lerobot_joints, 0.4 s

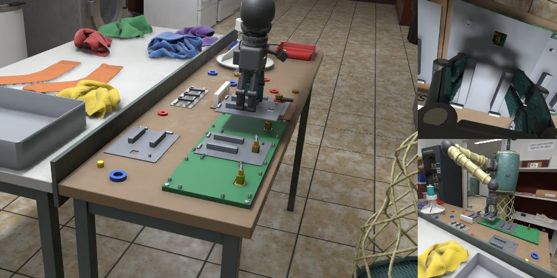R joints 103 48 47 119 -99 -57 -73, 596 -222 82, -1 0 -100, 58 81 -1, 70. Torso joints 776. Camera 1073 864 515, -29 -86 -42, -95 30 5
{"j1.pos": 102.7, "j2.pos": 47.7, "j3.pos": 47.3, "j4.pos": 119.5, "j5.pos": -98.9, "j6.pos": -57.2, "j7.pos": -73.4, "grip.pos": 62, "t1.pos": 775.8}

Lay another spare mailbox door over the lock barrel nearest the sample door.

{"j1.pos": 101.3, "j2.pos": 47.1, "j3.pos": 47.0, "j4.pos": 118.6, "j5.pos": -100.0, "j6.pos": -56.3, "j7.pos": -73.4, "grip.pos": 53, "t1.pos": 775.1}
